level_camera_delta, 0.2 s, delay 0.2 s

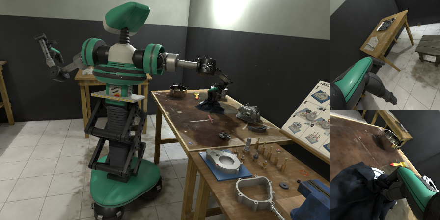R 390 545 1494, 0 100 1, -63 -1 78, 1, tips 16 36 125, 22 52 126, 4 52 126, -13 47 121, -28 49 109. L -847 353 1664, 0 100 0, -27 0 -96, 96, tips 15 12 123, 21 -106 124, 4 -106 125, -13 -107 122, -28 -104 102. Base. Camera 581, 2 39 92, 100 -6 0

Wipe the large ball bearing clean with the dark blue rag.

R500501500500500500499t505543477i496475487m501487493l500500500 L500500501500500500500 B500500500
